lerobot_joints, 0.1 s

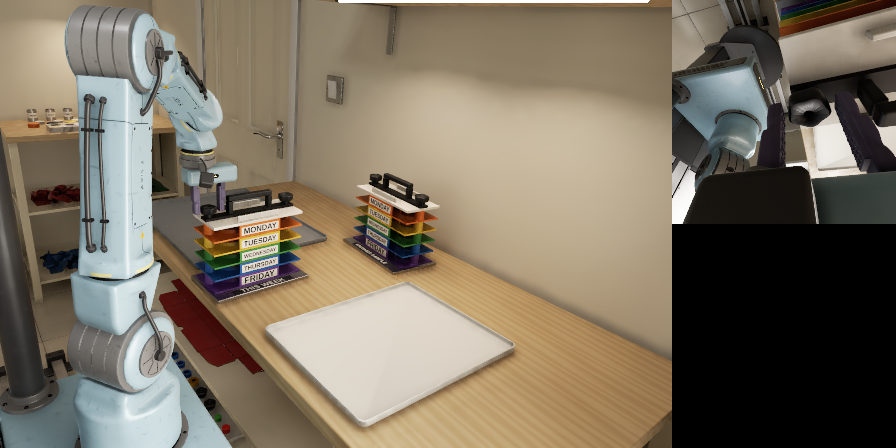R joints -32 2 19 117 -21 72 -60, 287 270 190, -1 0 -100, 100 1 -1, 41. Torso joints 470. Base. Camera -80 -673 546, 57 74 -36, 81 -59 6
{"j1.pos": -31.7, "j2.pos": 2.1, "j3.pos": 18.7, "j4.pos": 117.0, "j5.pos": -20.6, "j6.pos": 72.2, "j7.pos": -60.2, "grip.pos": 57, "t1.pos": 470.2, "forward.pos": 0.0, "left.pos": 0.0, "turn_left.pos": 0.0}

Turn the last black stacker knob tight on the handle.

{"j1.pos": -30.2, "j2.pos": 1.4, "j3.pos": 18.7, "j4.pos": 117.7, "j5.pos": -20.0, "j6.pos": 72.3, "j7.pos": -85.5, "grip.pos": 57, "t1.pos": 470.2, "forward.pos": 0.0, "left.pos": 0.1, "turn_left.pos": 0.0}
